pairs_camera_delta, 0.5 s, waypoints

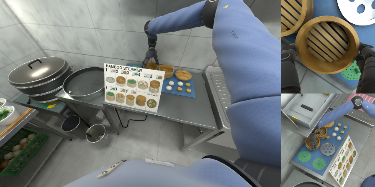R 101 -281 970, 1 66 75, -89 34 -29, 151, tips 0 -91 177, 15 82 179, -15 82 178. Base. Camera 618, 0 -66 -75

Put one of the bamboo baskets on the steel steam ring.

position x=-5 y=-9 z=-80 rotation rx=+0.0 ry=+0.1 rz=+0.0 grip=-15 thumb thumb_x=+0 thumb_y=+16 thumb_z=+5 index index_x=+0 index_y=-12 index_z=+3 middle middle_x=+0 middle_y=-14 middle_z=+3 | base forward=+0 left=+1 turn_left=+0.0
